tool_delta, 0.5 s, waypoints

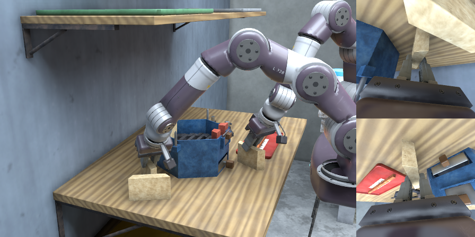R 237 441 1134, -31 85 43, -81 0 -58, 22. L -93 441 1007, -22 79 58, -93 0 -36, 22. Base. Camera 513, 0 29 96, 100 1 0

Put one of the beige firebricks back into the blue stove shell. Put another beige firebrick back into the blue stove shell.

R466496472500500500490 L480498477498500499478 B500500500
